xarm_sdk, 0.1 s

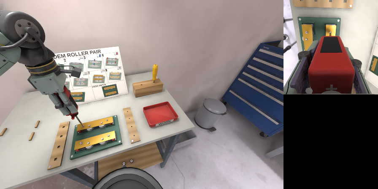R 574 149 188, 1 0 -100, 100 2 1, 42. Base. Head -18 43. Camera 234 -26 486, 70 -23 -68, -31 -95 0
arm.set_servo_cartesian([573.6, 149.1, 188.4, 179.3, 0.2, 91.3])
arm.set_gripper_position(294)
base.move(0.0, 0.0, 0.0)
head.move(-17.9, 42.5)

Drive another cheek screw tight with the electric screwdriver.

arm.set_servo_cartesian([573.7, 149.1, 181.4, 179.5, 0.1, 90.1])
arm.set_gripper_position(215)
base.move(0.1, 0.1, 0.0)
